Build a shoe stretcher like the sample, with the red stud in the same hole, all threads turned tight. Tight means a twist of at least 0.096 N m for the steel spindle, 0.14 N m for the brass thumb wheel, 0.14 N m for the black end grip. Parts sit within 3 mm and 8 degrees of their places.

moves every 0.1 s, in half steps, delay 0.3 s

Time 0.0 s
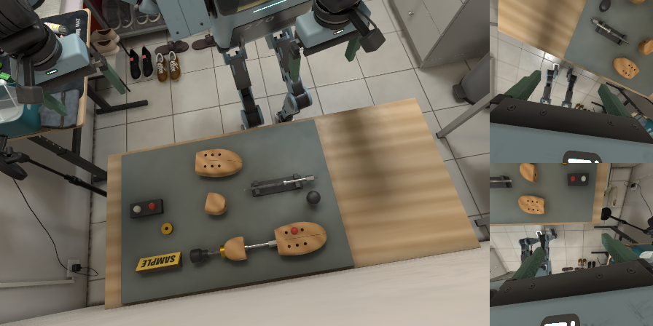C568 R413617328500600500407500464110e381579396 L526627347500600500407500463110e588591389

hold
B501502495
B502509482
B504517464
B506523449
B508527440
B509529437
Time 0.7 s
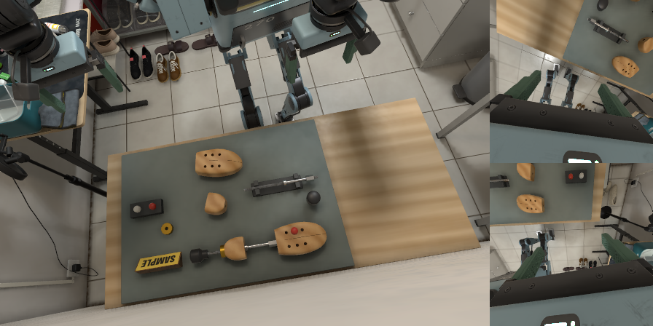C568 R411617331501600500405501467110e382579399 L524627346501600500406501467110e588591387

B508528439
B507525447
B505518461
B503510478
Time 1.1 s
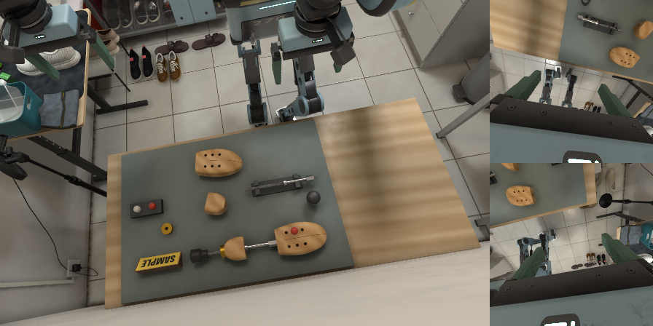C568 R404617346500600499402500483110e386579420 L518627343501600500402501482110e587591372

hold
hold
hold
hold
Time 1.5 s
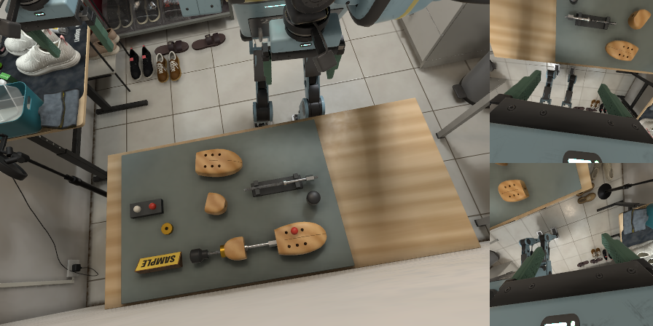C568 R401617359500600499400500495110e392579434 L514627342500600500400500495110e586591362

hold
hold
hold
hold
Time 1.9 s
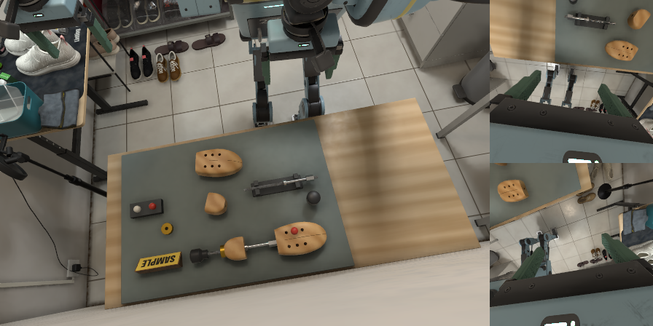C568 R401617359500600499400500495110e392579434 L514627342500600500400500495110e586591362

hold
R500502496498500499500
R500506491496500500500
R500510487495498502500
R500514482493498501500
R501516476490498502500
R501518471488496501500
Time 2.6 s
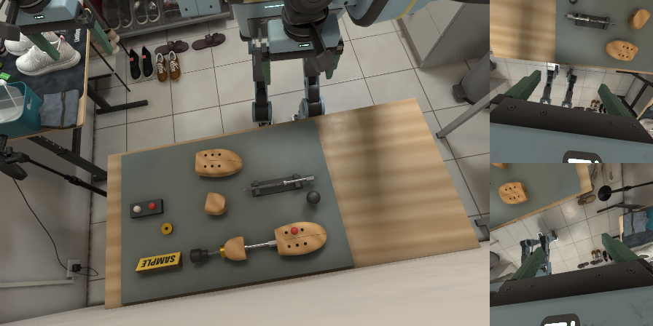C568 R401618357500600497400500495110e392579434 L514627342500600500400500495110e586591362

R503520468486496502500
R506522462482496500500
R507524459480494499500
R509524455479494501500
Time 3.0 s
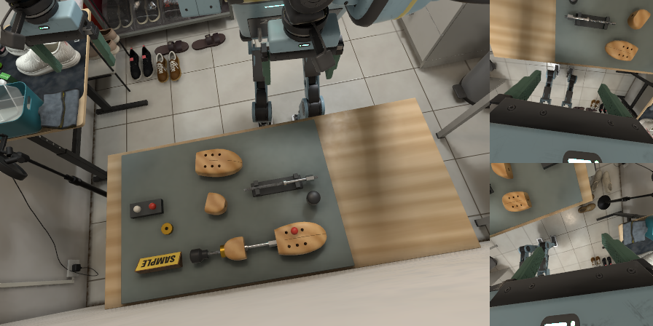C568 R401621352499599490400499492110e390581433 L514627342500600500400500495110e586591362

R514524451478492500500
R520524447474492498500
R525522447472490497500
R530518446469488495500
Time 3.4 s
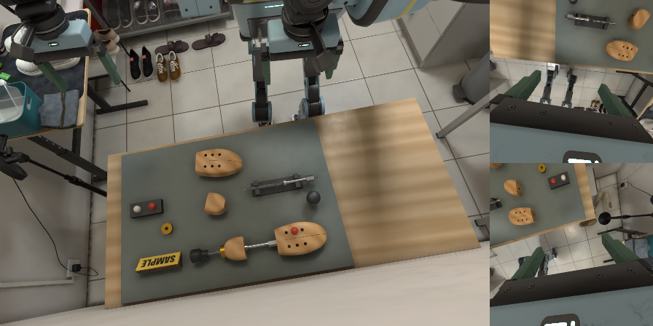C568 R403627342500597475401497489110e387585431 L514627342500600500400500495110e586591362

R535516444467486494500
R544512444465484493500
R552506446464484491500
R559498449463482490500
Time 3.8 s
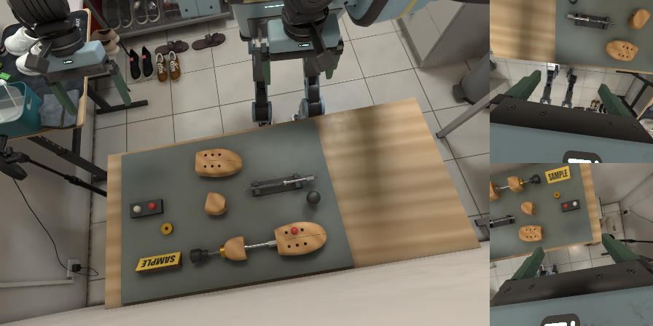C568 R408631332504590458402496482110e383591428 L514627342500600500400500495110e586591362

R564490454458480490500e483538489
R565478457454480490500e482540491
R558464462452480489500e481544493
R541454467451484491500
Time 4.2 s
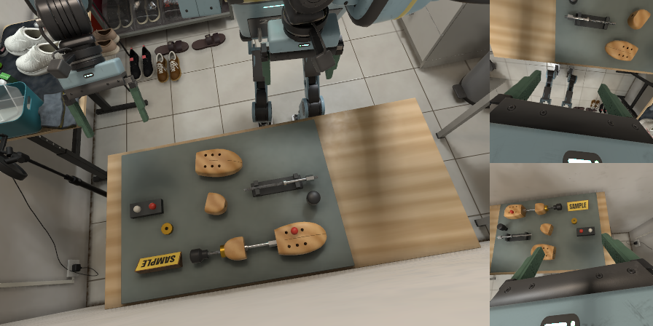C568 R419632320516575436404496471110e379599425 L514627342500600500400500495110e586591362

R526446471452488493500
R518440478454490494500e488542496
R514438482454490494500e488544496
R516434490454486494500e491540495
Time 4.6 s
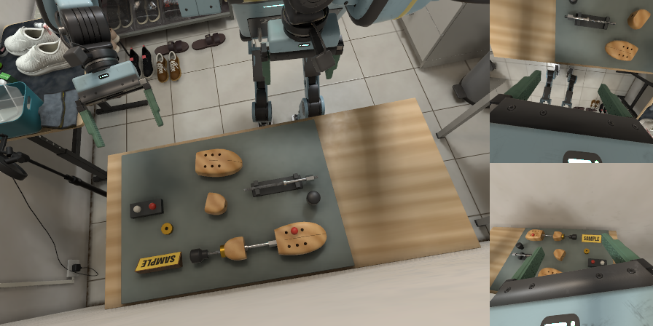C568 R431624311532543415409489460110e375607423 L514627342500600500400500495110e586591362

R523436498454484494500e490544493
R530440506455480495500e493544487
R537446516456476498500e494544486
R544454524459474501500e496544482
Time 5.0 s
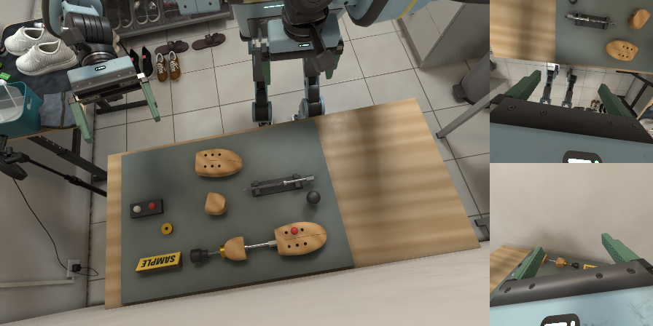C568 R435610308541510409412478457110e373616422 L514627342500600500400500495110e586591362

R553460534460472504500
R558472541462468508500
R561480547463466510500
R564494551469464513500e504540471 Le500500500
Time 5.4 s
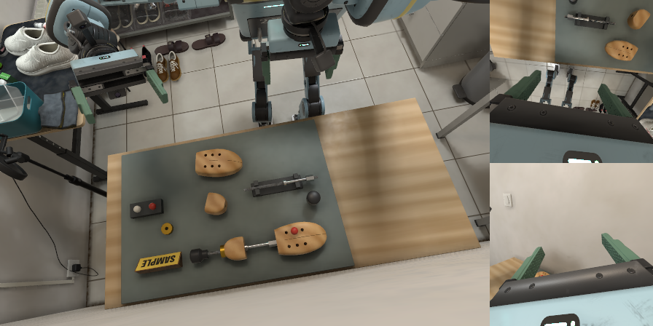C568 R444598312557482420421463451110e371625419 L514627342500600500400500495110e586591362

R567504554471464517500
R570518560470462523500
R566526556471464526500
R561542551477464528500
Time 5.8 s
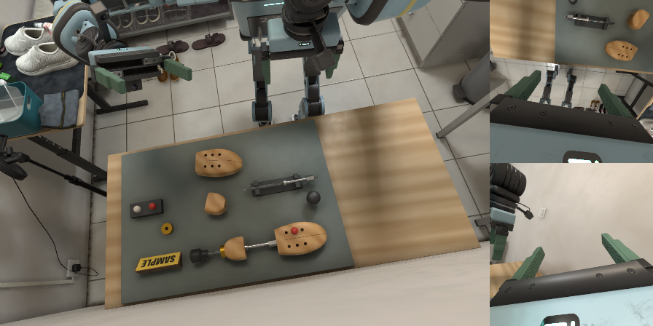C568 R457596322577470443438445445110e372633414 L514628342500600500400501495110e586590362

R558554545481464533500
R553564534484464537500
R546570524487468538500
R539572516489470539500e520504447
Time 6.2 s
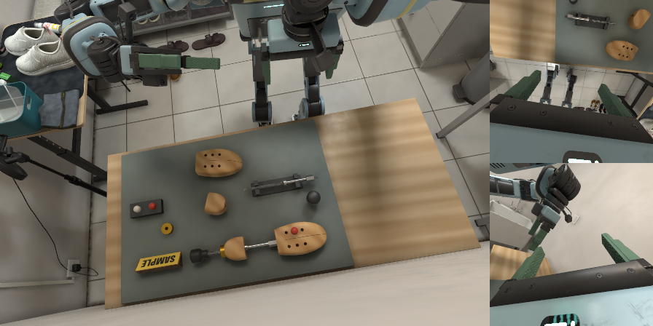C568 R470601333592477470463426444110e373640406 L514627342500600500400500495110e586591362

R530574511492474543500e522494448
R524574506493476544500e520488452
R518574500494480546500e522484453
R509572496495482549500e524480454
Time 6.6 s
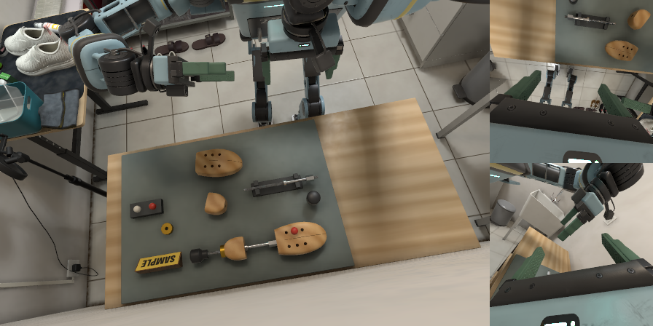C568 R481618339600506498504414449110e378643395 L514627342501600500400501495110e586591362

R500570491495486549500e524476458
R493568487495488549500e521472463
R486562484495492549500e522468466
R479554480495494549500e524468467
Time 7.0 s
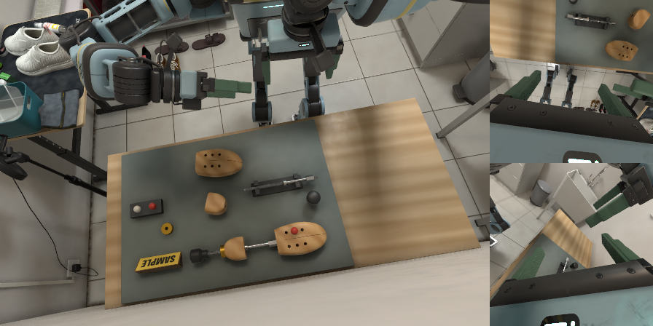C568 R484634339590541512542421455110e383640384 L514627342500600500400500495110e586591362

R473546477493496548500e524464470
R467540476494500546500e522466475
R464530475493502544500e520466479
R460524473493504544500e520466483
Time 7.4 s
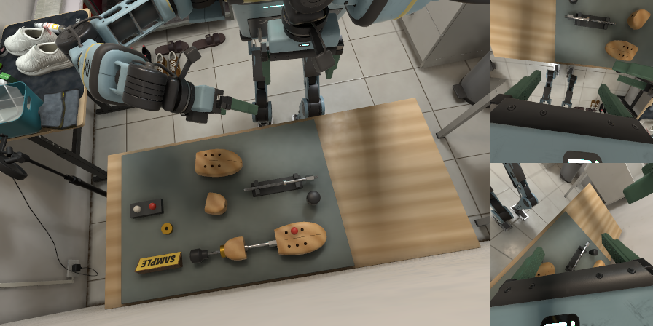C568 R482646336572568515567437460110e388633376 L514627342500600500400500495110e586591362

R459516475493504541500e520468483
R461510476494506538500e518468487
R463506476493506535500e517470489
R463500479494506530500e516472490
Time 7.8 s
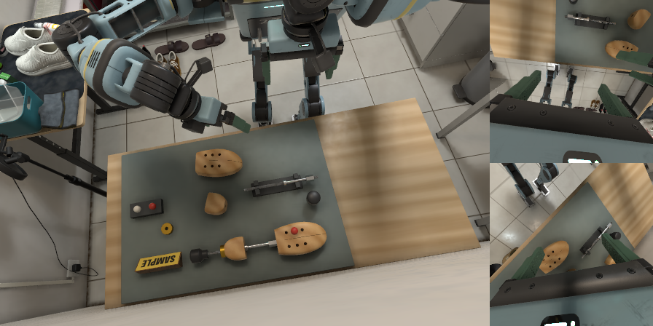C568 R474654330545589511584462462110e392625371 L514627342501600500400501495110e586591362

R464498482494506529500e513478493
R470496485494506524500e512478495
R475494487494506520500
R479494489496504516500
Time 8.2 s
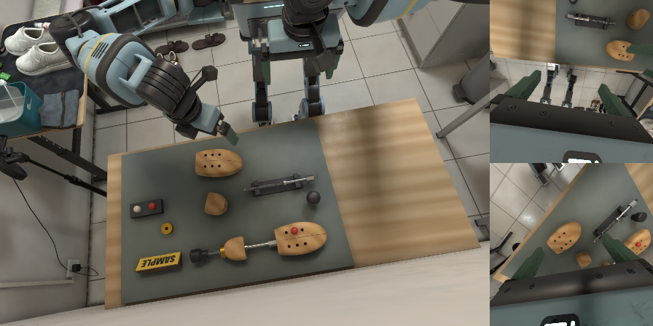C568 R464655325518598505590486459110e396619369 L514627342500600500400500495110e586591362

R484496492498504513500
R488496494497504510500
hold
R498498499499500502500
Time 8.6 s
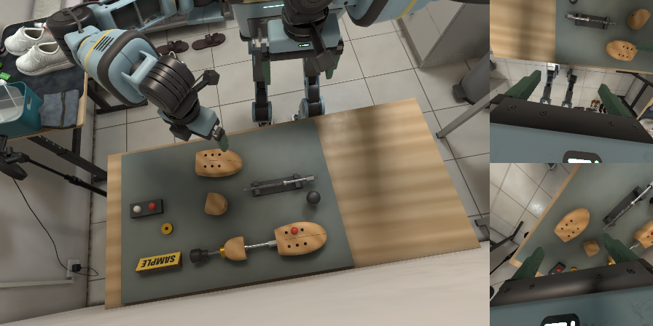C568 R459654322503600501590497456110e398615368 L514627342500600500400500495110e586591362

hold
hold
L502512492498490499460
L505526485496476500460
L510546471493456501460
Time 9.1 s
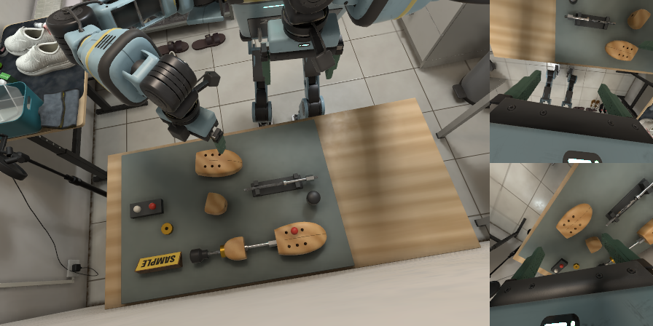C568 R458653321500600500589500455110e399614367 L514627342500600500400500495110e586591362

L512564459490438502460
L514582451487426503460e514514494
L517590446486416506466e514514494
L518590442485412508500
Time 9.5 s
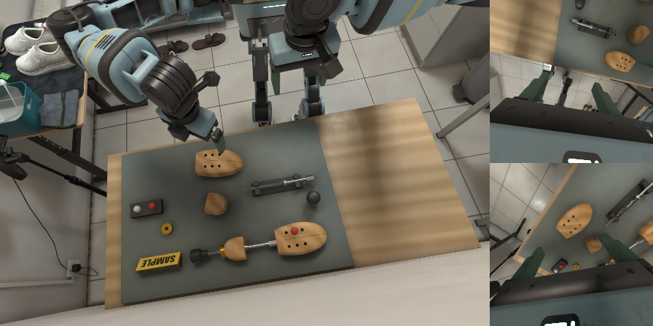C568 R458653321500600500589500455110e399614367 L515633338501600497403500476076e587592361

L518592442484412510500
L517594441484412514500
L515592445483416516500
L516590450486424515500
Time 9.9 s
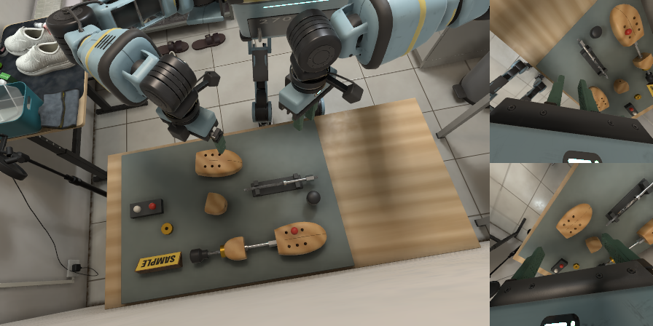C568 R458653321500600500589500455110e399614367 L518652327502599487435492425027e590596360

L512584459486436513500e493530487
L508574471490456511500e492526489
L504560484495474506500e494526490
L504542493498488504500e496518494
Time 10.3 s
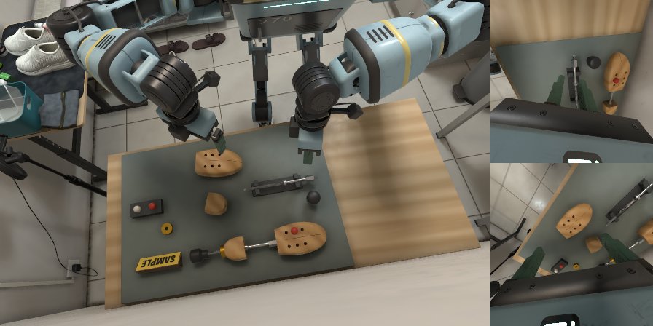C568 R458653321500600500589500455110e399614367 L522672314503597477492478403027e591604356

L501526498499496502500e496512495
L500510500
hold
L500500500
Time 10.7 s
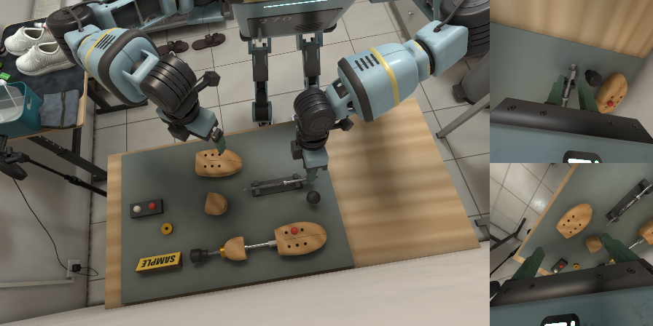C568 R458653321500600500589500455110e399614367 L523686310503596474517473405027e589609354

hold
L500502500
L501508498503500499500
L500516496504502500500
L500528491504502500500
L501536489504500500500
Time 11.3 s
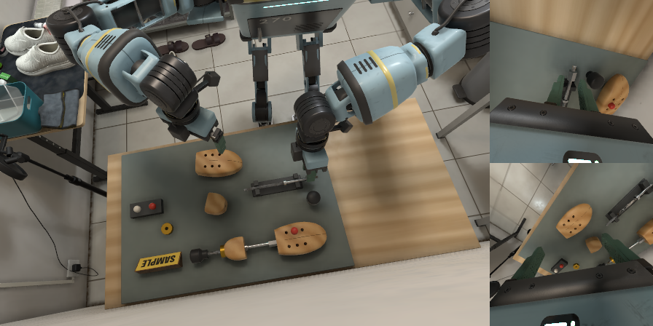C568 R458653321500600500589500455110e399614367 L523687310503596473517473405027e589610354

L501532494
L502520496
L501508498
hold
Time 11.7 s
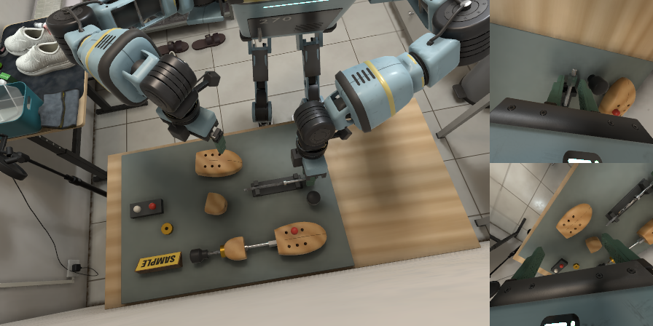C568 R458653321500600500589500455110e399614367 L524693308503597477516476404027e588615353

L500500500500500500473
hold
hold
hold
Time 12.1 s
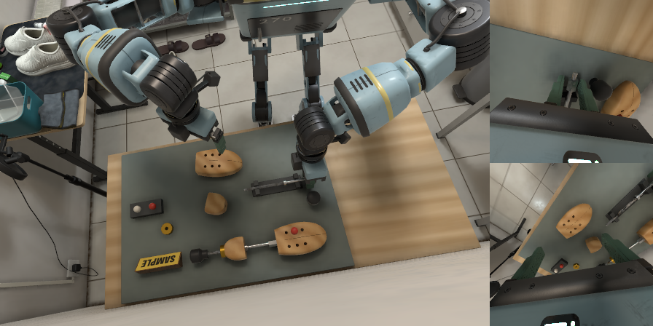C568 R458653321500600500589500455110e399614367 L524696308503597477516477404027e588616352

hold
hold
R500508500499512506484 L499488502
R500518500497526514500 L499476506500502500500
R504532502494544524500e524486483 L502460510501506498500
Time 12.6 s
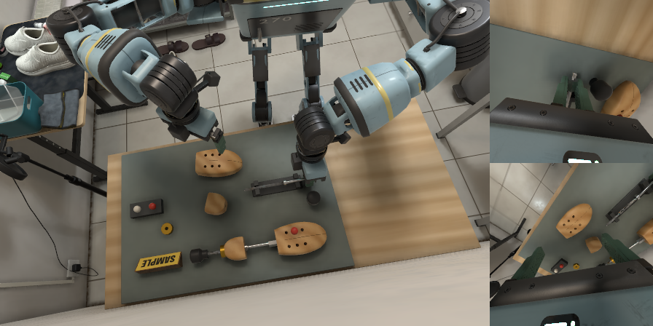C568 R458653321500600500589500455110e399614367 L524696308503597477516477404015e588616352

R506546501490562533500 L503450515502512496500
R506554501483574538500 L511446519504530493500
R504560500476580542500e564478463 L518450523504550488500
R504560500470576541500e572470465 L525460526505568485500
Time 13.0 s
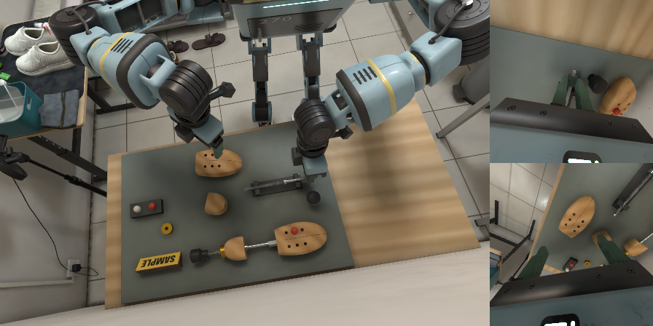C568 R458659321486599499574510433094e402613365 L524689309503597477513477404016e589613353

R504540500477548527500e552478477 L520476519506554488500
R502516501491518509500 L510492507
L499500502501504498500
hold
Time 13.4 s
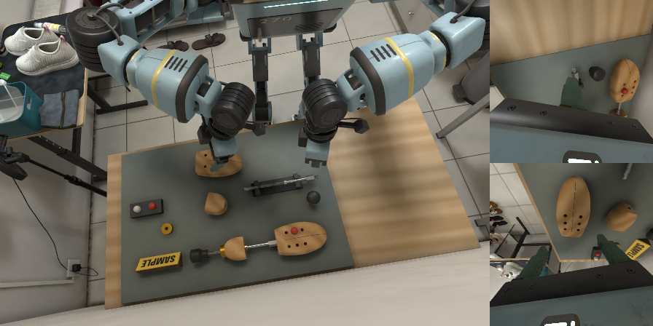C568 R460672322456590499523510403094e415609357 L528679315503598479473480406000e594607356

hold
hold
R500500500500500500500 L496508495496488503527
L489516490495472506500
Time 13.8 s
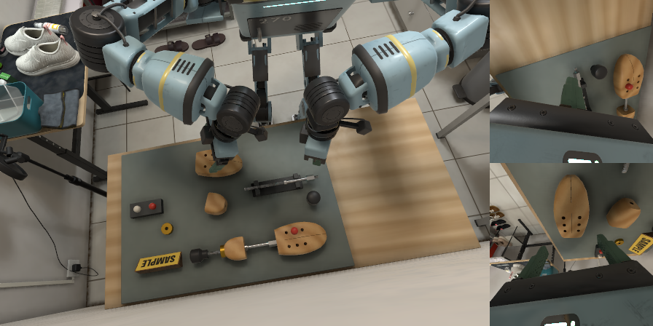C568 R459673322455589499519509402094e417608356 L528679315504598479468482407000e595607356

L483526485490456511500
L480532481488446514500
L481528484489454512500
L488520489493466510500
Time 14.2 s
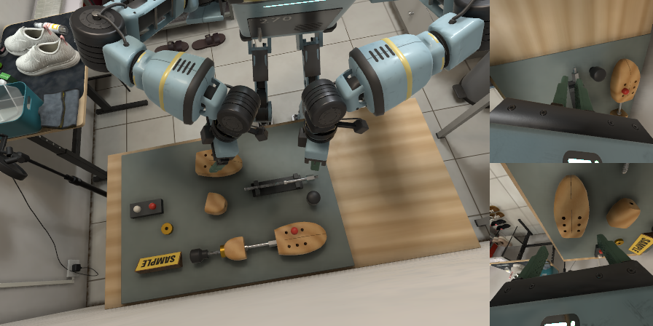C568 R459672322455589499520509402094e417608356 L527681314504597477482478404022e594608355

L494510495495482504500
hold
L500498500500500500500
hold
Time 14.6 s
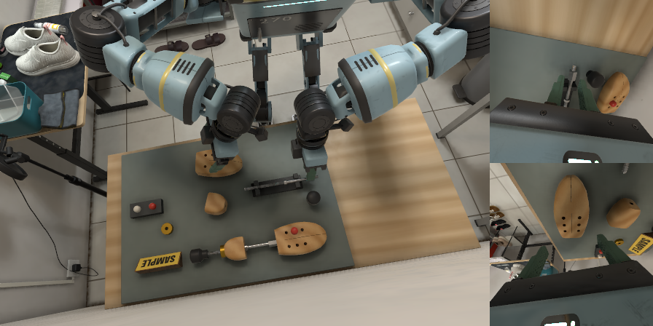C568 R459672322455589499520509402094e417608356 L524687311504596472514472405027e590610354

L500502500
L501508498504500502500
L501516494506500501500
L503528490506500501500
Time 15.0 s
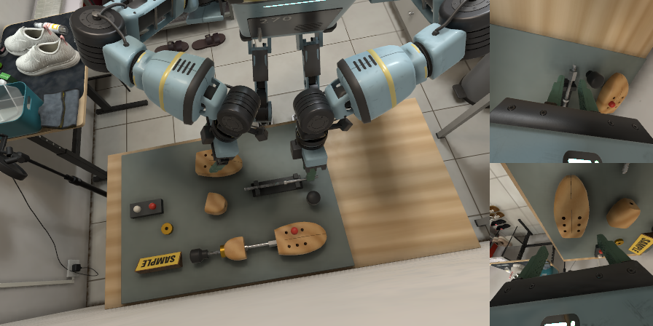C568 R460672322455589499520509402094e417608356 L523687311504596471515471405027e589611354

L501538489506500501500
L502532492
L502520496
L501508498
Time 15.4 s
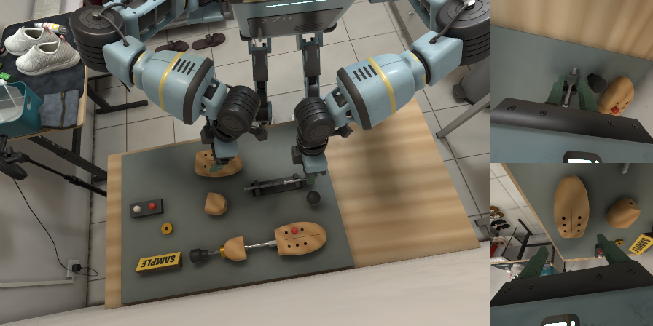C568 R459672322455589499520509402094e417608356 L524692309503597476515475404027e589614353

hold
hold
L500502500500500500473
hold
